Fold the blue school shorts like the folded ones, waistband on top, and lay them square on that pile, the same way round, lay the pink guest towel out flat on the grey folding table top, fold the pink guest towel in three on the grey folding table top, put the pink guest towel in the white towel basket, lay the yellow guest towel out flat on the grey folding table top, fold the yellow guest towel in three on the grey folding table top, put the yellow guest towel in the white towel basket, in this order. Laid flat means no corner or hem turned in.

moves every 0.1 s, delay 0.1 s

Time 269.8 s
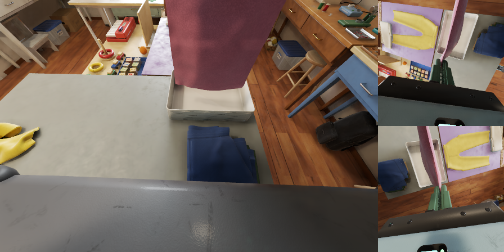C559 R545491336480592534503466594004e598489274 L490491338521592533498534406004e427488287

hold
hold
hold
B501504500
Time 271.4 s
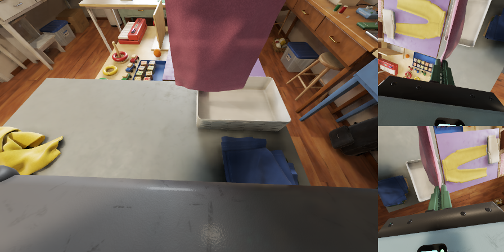C559 R545491336480592534503466594004e600489273 L490491338521592532498534406004e429488286

B513539501
B513538501
B512537501
B512537501
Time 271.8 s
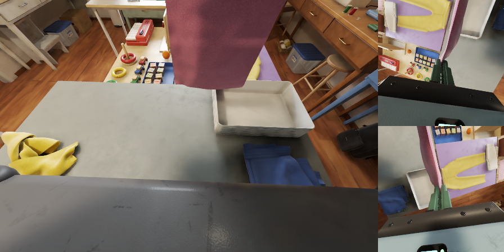C559 R545491336480592534503466594004e600489273 L490491338521592532498534406004e429488286

B512535501
B511533501
B510531501
B509529501
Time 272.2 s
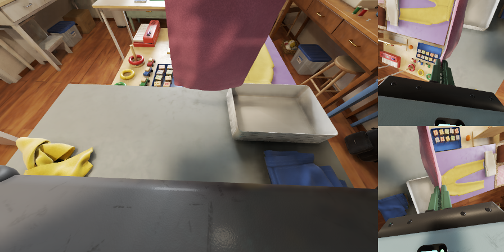C559 R545491336480592534503466594004e600489273 L490491338521592532498534406004e429488286

B509526501
B508522501
B506518500
B505514500
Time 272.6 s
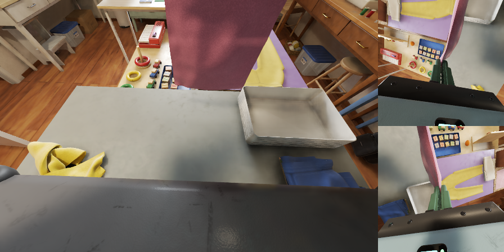C559 R545491336480592534503466594004e599489273 L490491338521592532498534406004e429488286

L501499499501500500500 B504511500
B502507500
hold
hold
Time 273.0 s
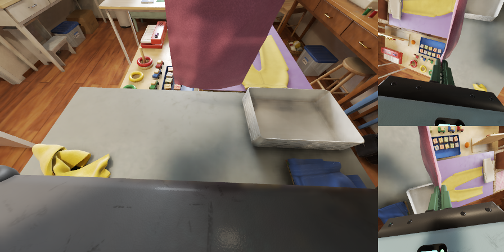C559 R545491336480592534503466594004e598489274 L490491338521592533498534406004e427488286

hold
L501500500
hold
hold
